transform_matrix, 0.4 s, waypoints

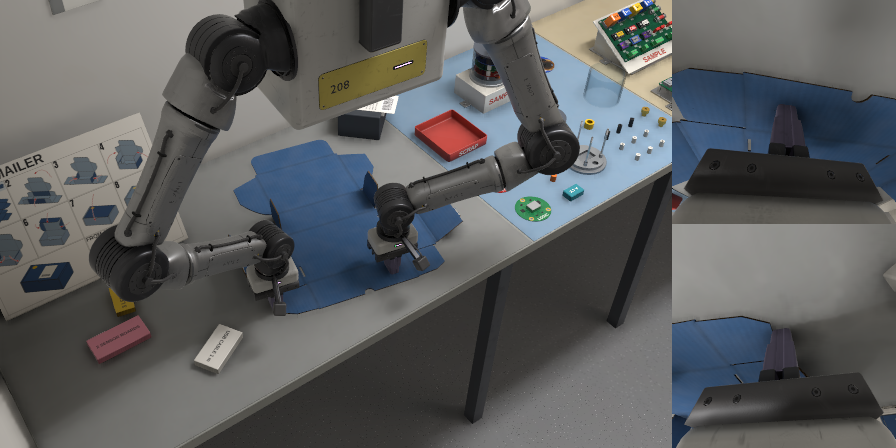R 25 -192 832, 0 -1 -100, -13 -99 1, 0. L 61 73 835, 0 1 -100, -13 -99 0, 0. Base. Camera 1056 -610 2151, -62 34 -70, 50 87 -2
right matrix: 0.991 -0.133 -0.001 0.025 -0.133 -0.991 -0.007 -0.192 0.000 0.007 -1.000 0.832; gripper: 0.000
left matrix: 0.991 -0.135 -0.001 0.061 -0.135 -0.991 0.005 0.073 -0.002 -0.005 -1.000 0.835; gripper: 0.000
base: 0.000 0.000 0.000

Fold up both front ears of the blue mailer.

right matrix: 0.991 -0.133 -0.001 0.025 -0.133 -0.991 0.001 -0.188 -0.001 0.000 -1.000 0.845
left matrix: 0.991 -0.135 -0.004 0.060 -0.135 -0.991 0.001 0.073 -0.004 0.000 -1.000 0.830; gripper: 0.001
base: 0.000 -0.001 0.000
